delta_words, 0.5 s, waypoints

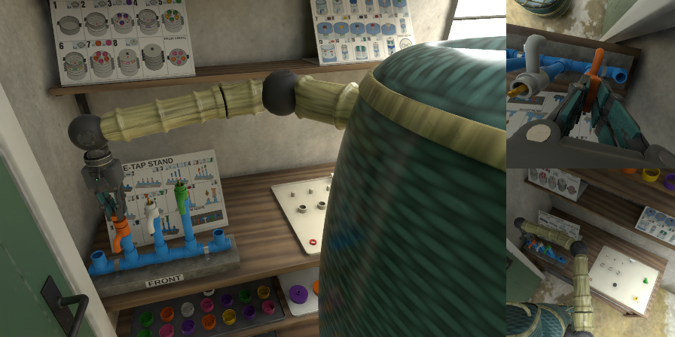R -396 465 625, 0 100 0, -99 0 -11, 14. Base. Camera 722, -2 48 88, 100 4 0

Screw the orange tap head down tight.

R down 5 away 1 cw 54 close 14 B500500500
